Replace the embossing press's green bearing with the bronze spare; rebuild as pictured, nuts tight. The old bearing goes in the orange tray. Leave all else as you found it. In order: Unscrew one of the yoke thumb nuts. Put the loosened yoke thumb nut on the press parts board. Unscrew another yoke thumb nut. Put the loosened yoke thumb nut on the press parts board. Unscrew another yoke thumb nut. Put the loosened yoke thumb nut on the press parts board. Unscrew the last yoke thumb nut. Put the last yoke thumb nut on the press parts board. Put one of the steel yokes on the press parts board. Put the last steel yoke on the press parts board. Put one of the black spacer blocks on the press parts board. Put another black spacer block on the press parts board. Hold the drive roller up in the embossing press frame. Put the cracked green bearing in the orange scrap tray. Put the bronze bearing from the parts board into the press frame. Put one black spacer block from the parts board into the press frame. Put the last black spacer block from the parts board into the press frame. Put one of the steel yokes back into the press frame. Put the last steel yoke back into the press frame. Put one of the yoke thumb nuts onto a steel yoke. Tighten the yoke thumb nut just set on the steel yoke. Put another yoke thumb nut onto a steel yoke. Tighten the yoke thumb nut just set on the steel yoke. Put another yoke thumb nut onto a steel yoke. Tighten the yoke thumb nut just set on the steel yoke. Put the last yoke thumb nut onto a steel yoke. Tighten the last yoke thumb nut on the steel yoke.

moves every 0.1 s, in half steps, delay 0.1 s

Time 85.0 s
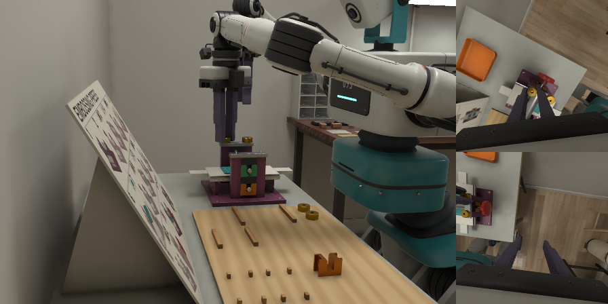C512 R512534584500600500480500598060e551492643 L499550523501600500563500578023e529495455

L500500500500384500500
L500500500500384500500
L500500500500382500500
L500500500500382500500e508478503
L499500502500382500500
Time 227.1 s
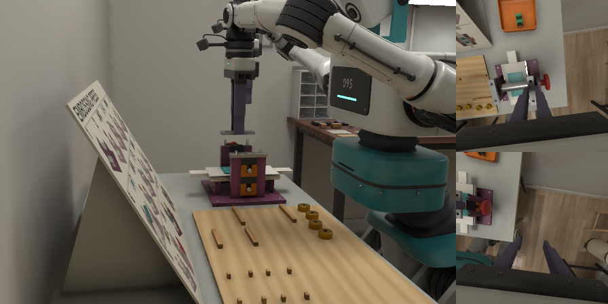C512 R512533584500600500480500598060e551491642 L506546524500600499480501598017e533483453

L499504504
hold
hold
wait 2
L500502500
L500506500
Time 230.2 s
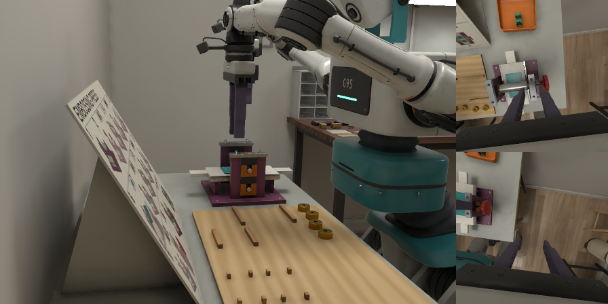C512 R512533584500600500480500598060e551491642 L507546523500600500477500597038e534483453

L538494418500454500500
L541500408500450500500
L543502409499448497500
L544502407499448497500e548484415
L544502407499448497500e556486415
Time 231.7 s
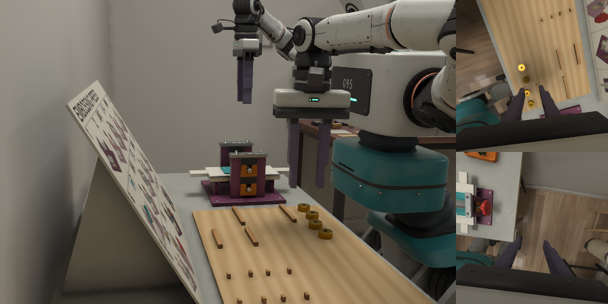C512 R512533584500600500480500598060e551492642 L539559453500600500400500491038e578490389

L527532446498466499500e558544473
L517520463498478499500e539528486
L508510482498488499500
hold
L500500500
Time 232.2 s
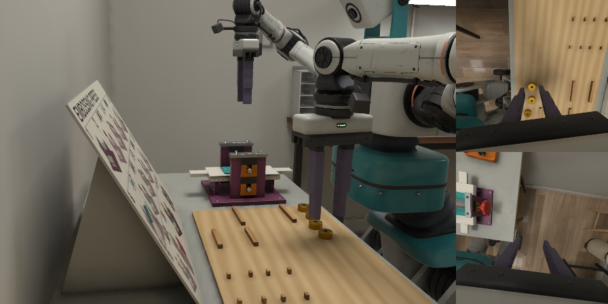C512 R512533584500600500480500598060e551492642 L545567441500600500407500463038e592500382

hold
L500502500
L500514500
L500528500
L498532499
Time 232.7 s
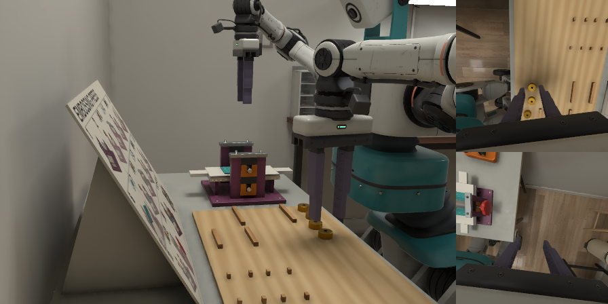C512 R512533584500600500480500598060e551491642 L545568441500600500407500463038e592500382

L498528499
L500522500
L500518500
L500510500
L500504500
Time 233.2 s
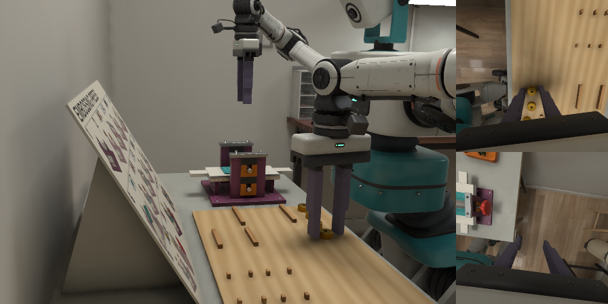C512 R512533584500600500480500598060e551491642 L545575440500600500407500463038e591502382

hold
L500500500500500500462
hold
hold
hold
hold
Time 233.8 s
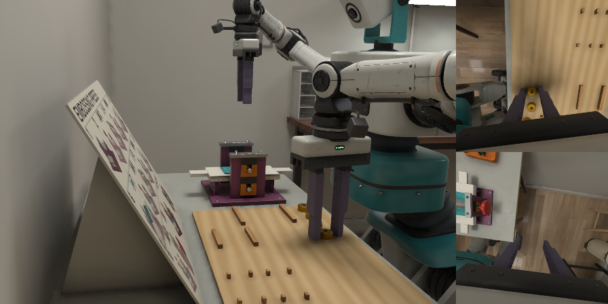C512 R512533584500600500480500598060e551491642 L545576440500600500407500463025e591503382

hold
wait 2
L499478502
L499458502
L497450509500492500500
L493448521500480500500
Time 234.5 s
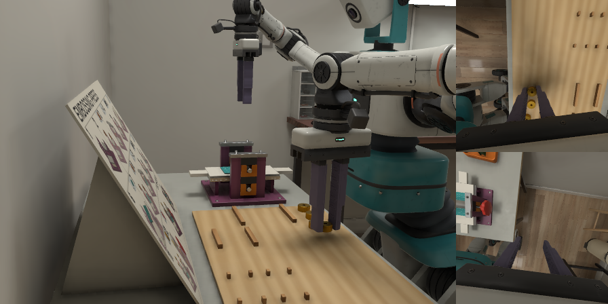C512 R512533584500600500480500598060e551491642 L544571441500600500407500463023e591501382

L483450545500458500500e456442525
L472454571500436500500e431424542
L467454584500424500500e426420555
L467454586502420501500e434424564
L467454586502418501500e443428569
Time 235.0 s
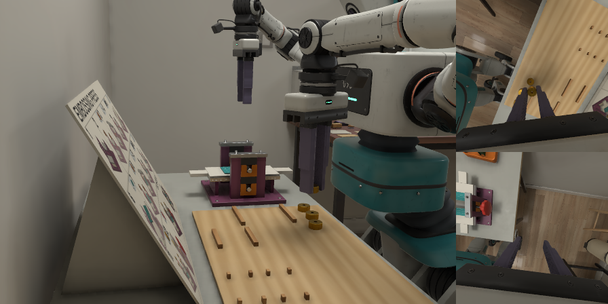C512 R512534584500600500480500598060e551491642 L539558455500600499434499425023e577485392

L466454588502418501500e451432576
L465456590502418501500e460436581
L465460590501418503500e466440588
L465476592501418503500e469448593
L462490595502418501500e469458599
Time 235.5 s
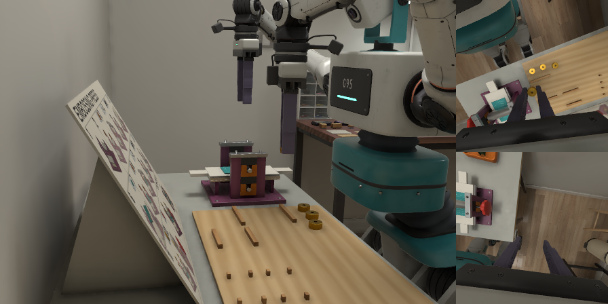C512 R512533584500600500480500598060e551491642 L530545480500600499506499400023e564466415

L461496597502418501500
L463500597501418503500
L463502597501418503500
L462502595502418501500
L463500591502422501500
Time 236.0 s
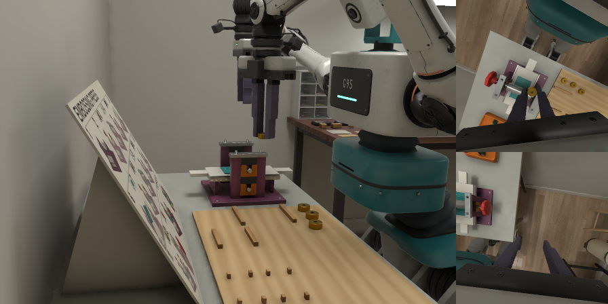C512 R512533584500600500480500598060e551491642 L520544507500600499575499434023e556457445

L466502581501430503500
L476510557501452503500
L488518530500474500500
L494514511500488500500
hold
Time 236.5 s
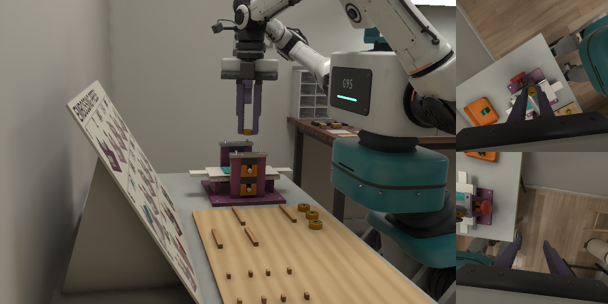C512 R512533584500600500480500598060e551491642 L513546526500600499598500483023e554459466

hold
hold
L500506500
L500510500
L500512500
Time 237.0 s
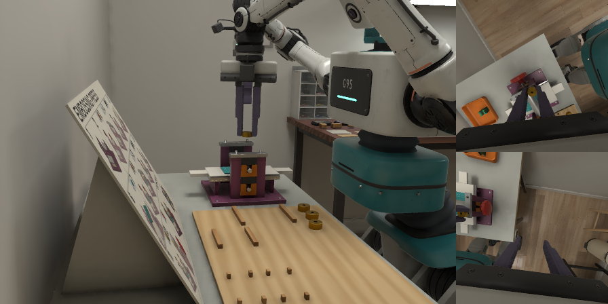C512 R512533584500600500480500598060e551492642 L512547526500600500599500484023e553459467

L501512498
hold
hold
L500502500500550500500
L500502500500600500500
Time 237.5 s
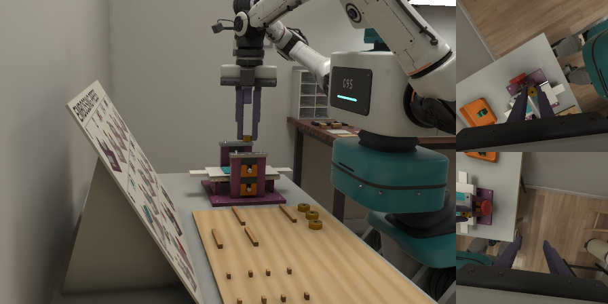C512 R512533584500600500480500598060e551492642 L513550526500600500599500484023e553459467

L500502500500616500500
L498502499500618500500
L498502499501618498500e472528476
L497502501501618498500
L497502501500618500500
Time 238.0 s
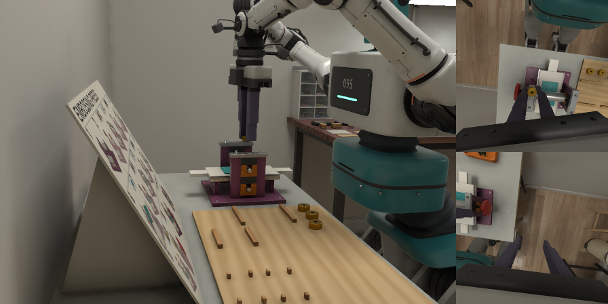C512 R512533584500600500480500598060e551492642 L513550526500600500536500407023e545466460

L497502501502618501500
L497502501500618500500
L497502501500616500500
L499502504501616498500e480530489
L499502504501618498500
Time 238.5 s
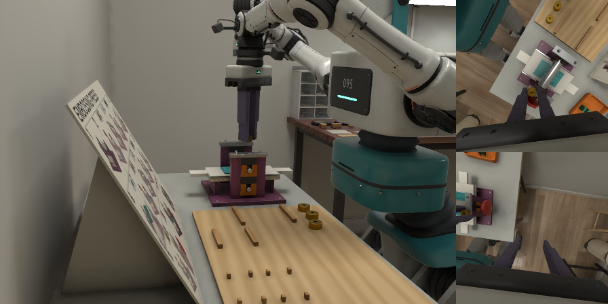C512 R512533584500600500480500598060e551492642 L513550525500600499431499427023e538476455

L499502504502618501500
L499502504503618499500
L499502504501618498500
L499502504500618500500e489524501
L501500504501618498500
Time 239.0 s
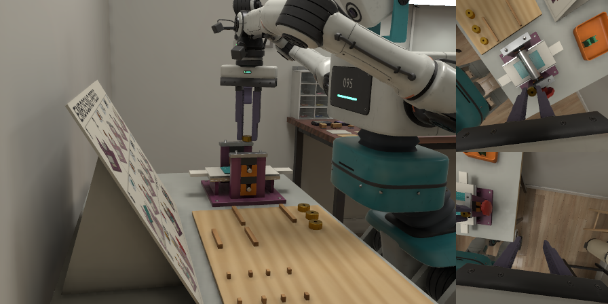C512 R512533584500600500480500598060e551491642 L512550525500600499405500531023e533484454

L501500503501618498500
L501500503501618498500
L501500503501618498500
L501500503501618498500
L501502503500618500500e493518502
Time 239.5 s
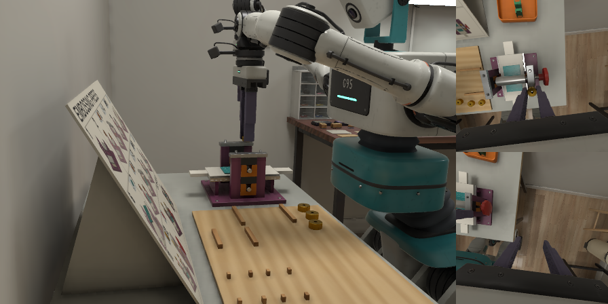C512 R512533584500600500480500598060e551491642 L512550526500600500487500599023e530491453

L501502503500618500500
L502502501500610500510
L502502501500568500507
hold
hold
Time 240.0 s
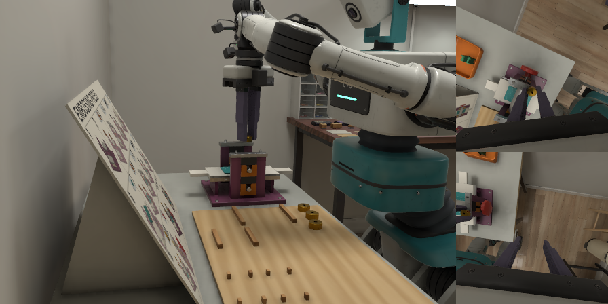C512 R512533584500600500480500598060e551491642 L512550526500600500574500567023e528496453

hold
hold
L498498499500450500500
L498498499500400500500
L500500500500384500500e509474499
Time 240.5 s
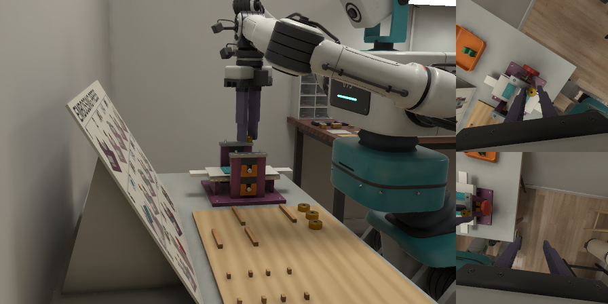C512 R512533584500600500480500598060e551491642 L512550526500600500555500584030e529495454

L500500500500384500500
L500500500500382500500
L500500500500382500500
L500500500502384501500
L500500500502384501500
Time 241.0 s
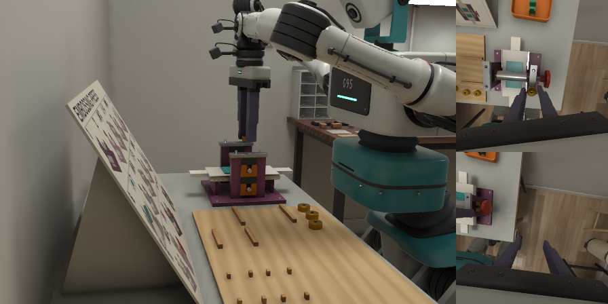C512 R512533584500600500480500598060e551491642 L512550526500600499448500586030e531489454

L502500501501382498500e513472500
L500500500500382500500
L500500500500384500500
L500500500500384500500
L500500500500382500500
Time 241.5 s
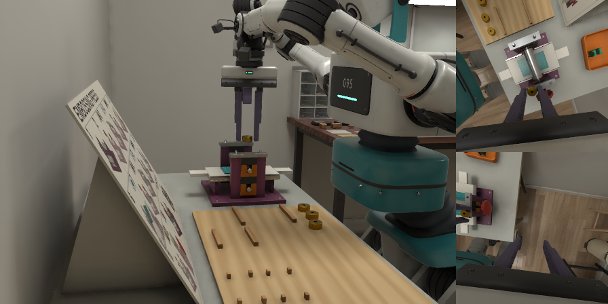C512 R512533584500600500480500598060e551491642 L513550526500600500400500491030e534482454

L500500500502382501500e519466506
L500500500500384500500
L500498500500384500500
L500500500499384502500
L500500500499384502500
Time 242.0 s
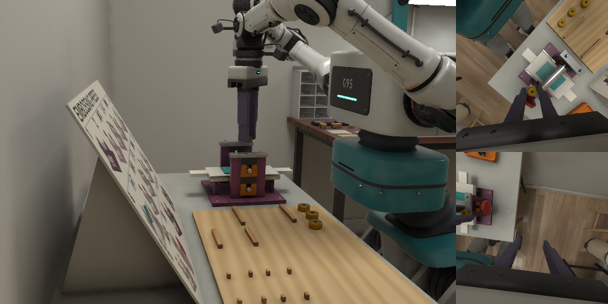C512 R512533584500600500480500598060e551491642 L512550526500600500466500406030e539474456

L500500500500382500500
L500500500500382500500e529466520
L500500500500384500500
L500498500500384500500
L500498500500384500500
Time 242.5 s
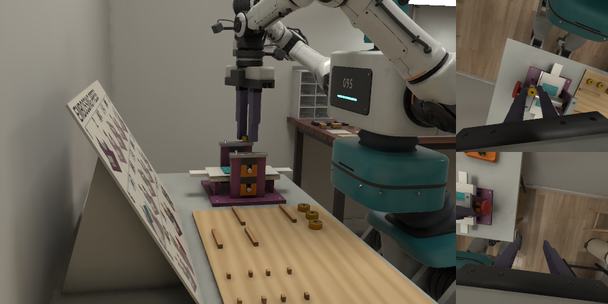C512 R512533584500600500480500598060e551491642 L513550526500600500570500429030e546465461

L498498499500392500469
L500498500500432500500
hold
L501500498500498500500
hold
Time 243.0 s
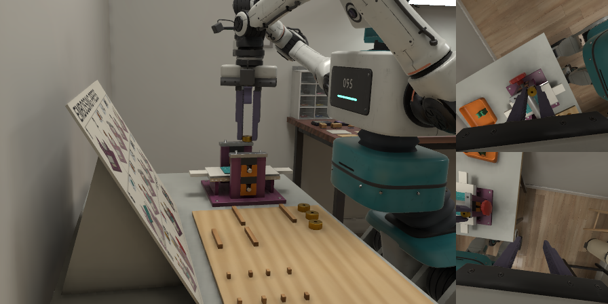C512 R512533584500600500480500598060e551491642 L513550526500600500599500485023e552460466

hold
L498500499500508500500
L500502500500550500500
L500502500500596500500
L498502499500614500500
L498502499500616500500e472528476
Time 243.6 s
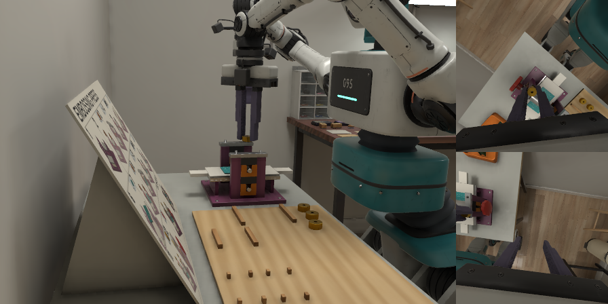C512 R512533584500600500480500598060e551491642 L513550526500600500580500440023e549462463

L498502499500618500500
L498502499500618500500
L498502499500616500500
L497502501500616500500
L497502501500618500500e479530489
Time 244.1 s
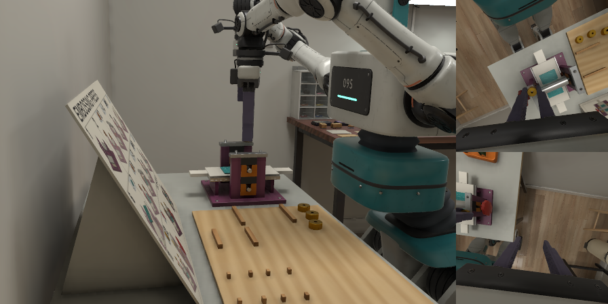C512 R512533584500600500480500598060e551491642 L513550526500600500481500402023e541471457

L497502501500618500500
L497502501500618500500
L497502501500616500500
L499502502500616500500
L499502502500618500500
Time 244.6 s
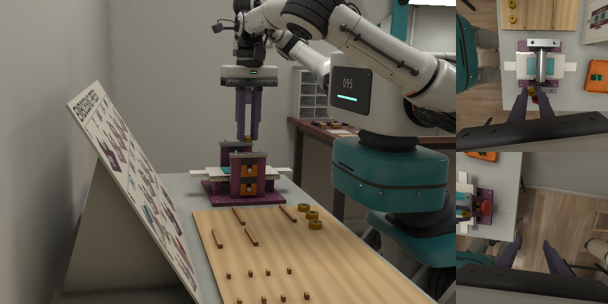C512 R512533584500600500480500598060e551491642 L513550525500600500403500475023e535480454

L499502502500618500500e488524498
L499502502500616500500
L499502502500616500500
L501502503500618500500
L501502503500618500500
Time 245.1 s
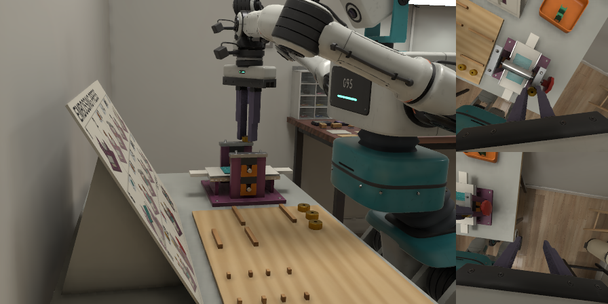C512 R512533584500600500480500598060e551491642 L512550525500600500436500577023e532487453

L501502503500618500500
L502502501500618500500
L502502501498618499500e495516503
L502502501498618499500
L502502501500608500510
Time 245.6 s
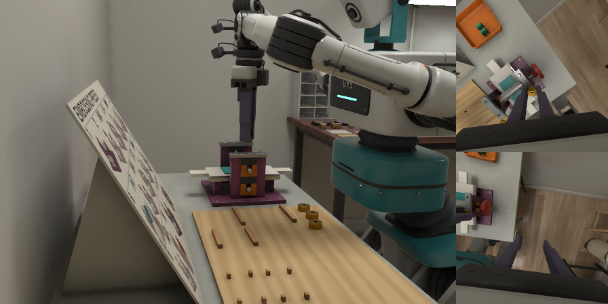C512 R512533584500600500480500598060e551491642 L512550526500600500542500591023e529494453

L500502500500568500507
hold
hold
hold
L500500500
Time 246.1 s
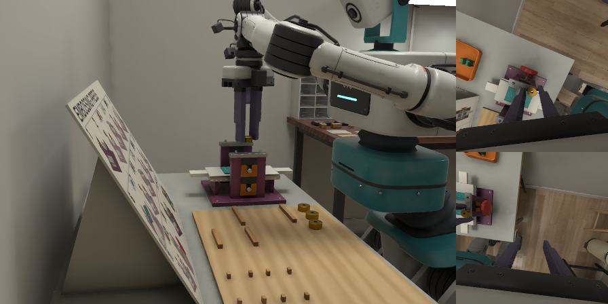C512 R512533584500600500480500598060e551491642 L512550526500600500575500566031e528496453

hold
hold
L500500500500450500500
L500500500500400500500
L500498500500384500500
L500500500500384500500e509474499
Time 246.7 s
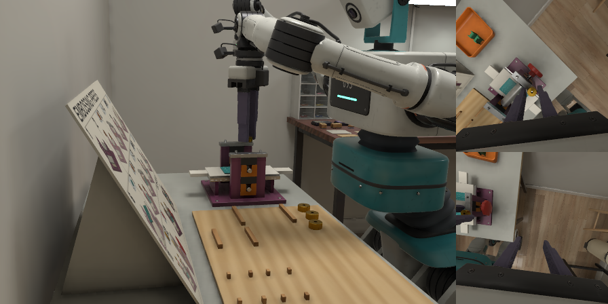C512 R512533584500600500480500598060e551491642 L512550526500600500535500594030e529495453

L500500500500384500500
L500500500501382498500
L500500500501382498500
L500500500500384500500
L502500501500384500500e513470500
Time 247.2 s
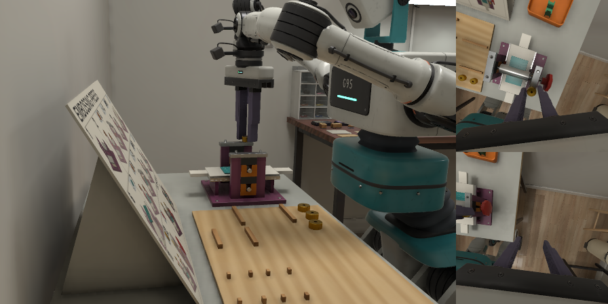C512 R512533584500600500480500598060e551491642 L512550526500600500431500572030e531489453

L500500500500382500500
L500500500500382500500
L500500500500384500500
L500500500500384500500
L500500500499382502500
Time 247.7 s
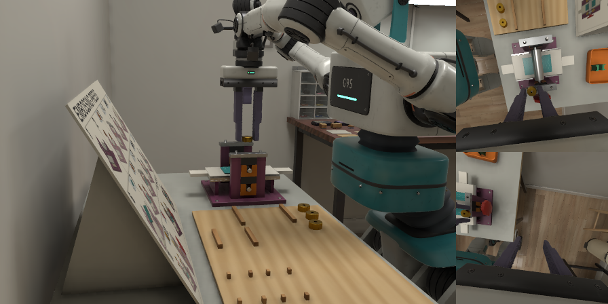C512 R512533584500600500480500598060e551491642 L512550526500600500405500469030e534481454

L500500500499382502500e523464508
L500498500502384501500
L500498500502384501500
L500500500500384500500
L500500500500384500500
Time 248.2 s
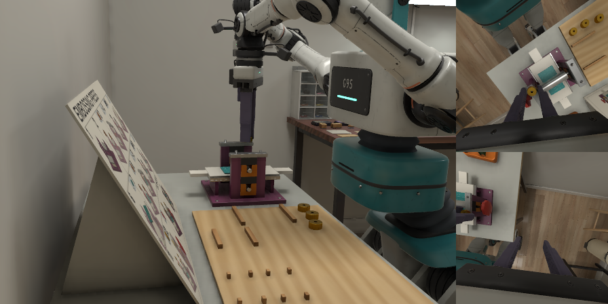C512 R512533584500600500480500598060e551491642 L513550526500600500488500401030e540472456

L500500500500382500500e529464520
L502500501500382500500
L500500500500384500500
L500500500500384500500
L500498500500392500469
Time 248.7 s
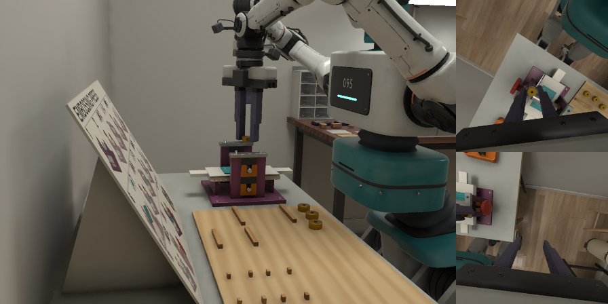C512 R512533584500600500480500598060e551491642 L513550526500600500584500446030e547464462

L500498500500434500500
L500500500500478500500
hold
L500500500500508500500
L500502500500550500500
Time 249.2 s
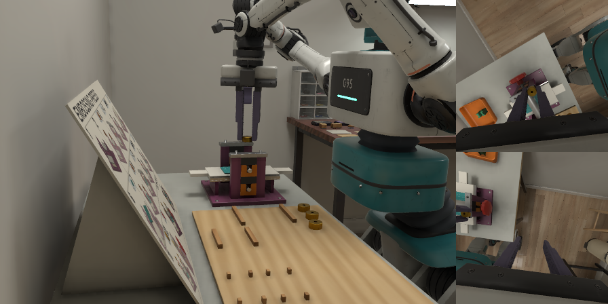C512 R512533584500600500480500598060e551491642 L513550526500600500599500484023e552460465

L500502500500596500500
L500502500500614500500
L500502500501616498500
L500502500501618498500e473530480
L500502500500618500500
